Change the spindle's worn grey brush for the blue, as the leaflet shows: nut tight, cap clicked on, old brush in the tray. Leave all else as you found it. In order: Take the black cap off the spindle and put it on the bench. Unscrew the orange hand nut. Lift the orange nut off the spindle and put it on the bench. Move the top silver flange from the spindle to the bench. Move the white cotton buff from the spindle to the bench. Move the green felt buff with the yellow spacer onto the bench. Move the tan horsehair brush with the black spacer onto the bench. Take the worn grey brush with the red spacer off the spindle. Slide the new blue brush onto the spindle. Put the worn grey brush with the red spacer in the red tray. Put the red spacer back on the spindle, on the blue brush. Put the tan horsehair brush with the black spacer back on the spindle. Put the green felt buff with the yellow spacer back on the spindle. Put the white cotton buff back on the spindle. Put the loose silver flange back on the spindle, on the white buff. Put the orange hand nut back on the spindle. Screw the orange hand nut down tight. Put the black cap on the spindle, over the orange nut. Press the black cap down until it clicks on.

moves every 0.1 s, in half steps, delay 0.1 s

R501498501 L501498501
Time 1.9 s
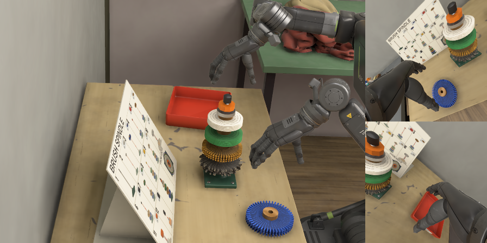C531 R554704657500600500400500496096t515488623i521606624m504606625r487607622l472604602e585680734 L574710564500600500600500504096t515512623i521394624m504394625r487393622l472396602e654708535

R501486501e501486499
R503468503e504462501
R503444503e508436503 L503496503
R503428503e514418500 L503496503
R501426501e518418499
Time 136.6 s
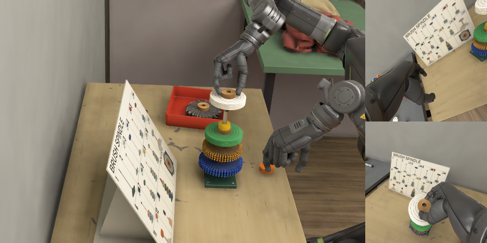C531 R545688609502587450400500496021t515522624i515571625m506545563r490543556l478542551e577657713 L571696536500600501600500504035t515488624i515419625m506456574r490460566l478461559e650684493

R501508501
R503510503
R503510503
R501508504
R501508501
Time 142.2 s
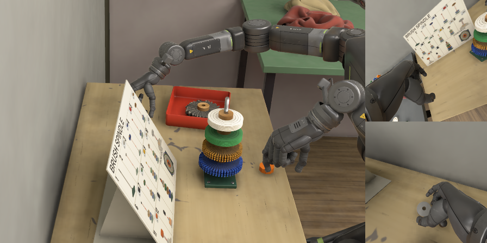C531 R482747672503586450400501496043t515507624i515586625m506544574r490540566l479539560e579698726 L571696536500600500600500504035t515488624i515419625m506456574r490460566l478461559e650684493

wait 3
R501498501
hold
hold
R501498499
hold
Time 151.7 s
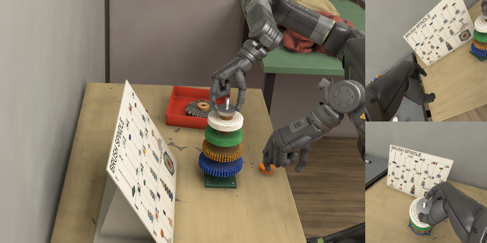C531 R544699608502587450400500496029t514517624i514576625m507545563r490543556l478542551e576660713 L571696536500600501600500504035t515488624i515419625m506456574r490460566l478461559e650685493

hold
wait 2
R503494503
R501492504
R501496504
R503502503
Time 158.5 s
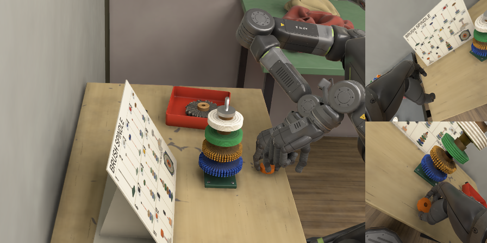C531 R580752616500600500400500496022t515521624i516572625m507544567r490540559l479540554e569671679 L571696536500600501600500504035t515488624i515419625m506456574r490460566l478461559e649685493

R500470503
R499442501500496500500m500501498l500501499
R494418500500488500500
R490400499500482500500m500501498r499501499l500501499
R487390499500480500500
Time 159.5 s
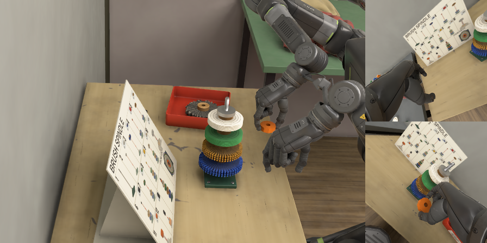C531 R575711615500600500404500472023t515521624i514572625m507545562r490543556l478542551e577648698 L571696536500600501600500504035t515488624i515419625m506456574r490460566l478461559e649685493

R482386499499476501500e527466533
R466396494499474501500
R446412489500474500500
R424440483500476500500
R405468479500476500500
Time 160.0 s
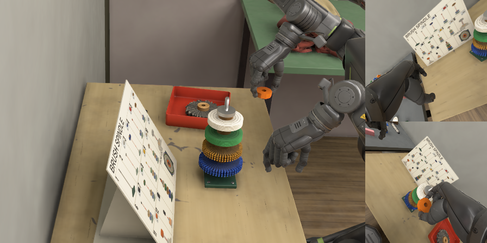C531 R565686613500600500412500453023t515521624i514572625m507545562r490543556l478542551e580645704 L572696536500600501600500504035t515488624i515419625m506456574r490460566l478461559e649685493

R404490480500478500500t500516496i503483496
R419500484500482500500
R445508490499488501500
R472518494
R490518499
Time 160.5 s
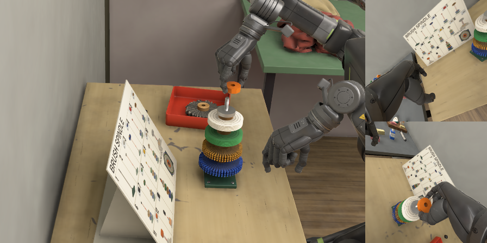C531 R545685608501600500420501440023t515521624i515572625m507545562r490543556l478542551e576652701 L571696536500600501600500504035t515488624i515419625m506456574r490460566l478461559e649685493

R499510501
hold
hold
hold
R503500503
R503504500
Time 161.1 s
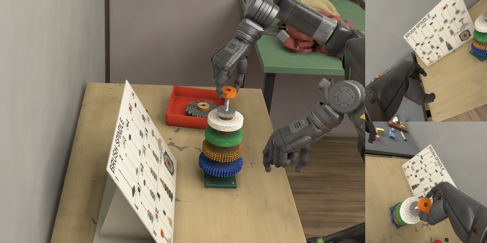C531 R545687608500600500420500440023t514521624i515572625m507545562r490543556l478542551e575653701 L571696536500600501600500504035t515488624i515419625m506456574r490460566l478461559e649685493

R503508500
R501508501
R503508503
R503508503
R503508503
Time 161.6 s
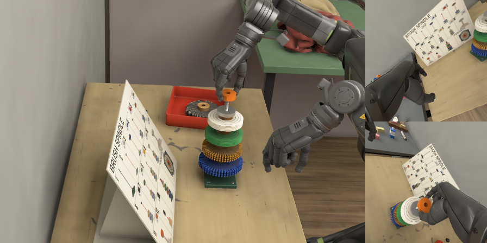C531 R545690608500600500420500440023t514521624i515572625m507545562r490543556l478542551e575654701 L571696536500600501600500504035t515488624i515419625m506456574r490460566l478461559e649685493

R503508503
R503508503
R501508501
R501508501
R501508501
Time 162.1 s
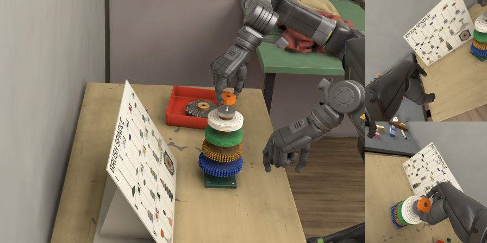C531 R545693608500600500420500440023t514521624i515572625m507545562r490543556l478542551e574655701 L571696536500600501600500504035t515488624i515419625m506456574r490460566l478461559e649685493

R503508503
R503508503
R503508503
R501508501
R501506501
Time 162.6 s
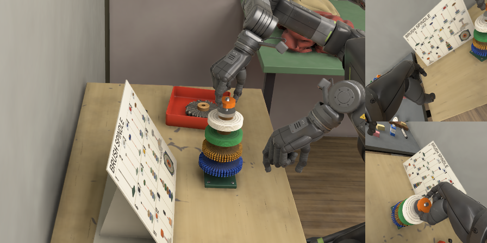C531 R545695608500600500420500440023t514521624i515572625m507545562r490543556l478542551e574656701 L571696536500600501600500504035t515488624i515419625m506456574r490460566l478461559e649685493

hold
R503500503t503516496i502484496
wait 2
R503500503500544500500
R503500503500588500500e514446438
R503500500501612501500
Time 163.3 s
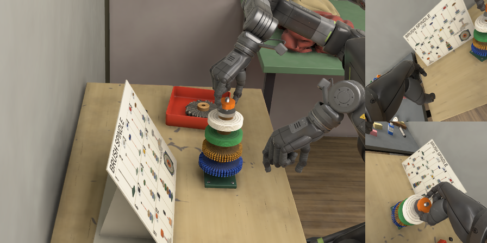C531 R545696608501600500410500456023t515521624i516573625m507545562r490543556l478542551e575652696 L571696536500600500600500504035t515488624i515419625m506456574r490460566l478461559e649685493

R503500500501614501500
R501500501501614501500
R503500503500606500500t502512498i501487497
R504498501500570500500t500504500i500496500
R504498501500530500500t500499500i500501500
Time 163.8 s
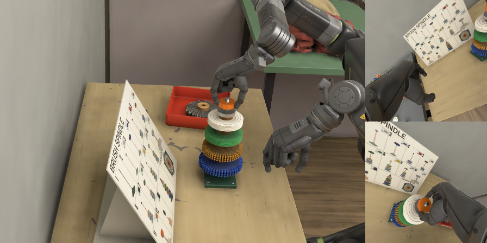C531 R544696608500600499411500546023t515521624i515573625m507545562r490543556l478542551e579645675 L571696536500600501600500504035t515488624i515419625m506456574r490460566l478461559e649685493

R503498503i500501500
Rt501498500i500501500
Rt500498500i500502500
Rt500494500i500505500m500499502r500499501l500499501
Ri500506500m500499506r500499502l500500503
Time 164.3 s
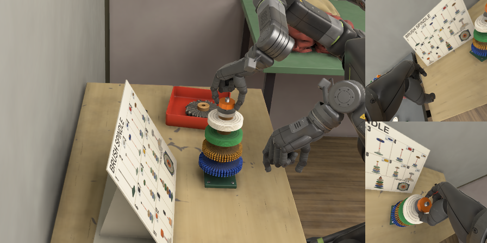C531 R545696608500600500414500551029t514517624i515577625m507545563r490543556l478542551e579645674 L571696536500600501600500504035t515488624i515419625m506456574r490460566l478461559e649685493

Rt501495500i500504500m500498507r500498506l500499504
Rm500499507r500499504l501498506
R518496504500498500500t501499501m500500506r500497504
R552494507500492500500r500498504l500500502
R572494507500488500500l500500502
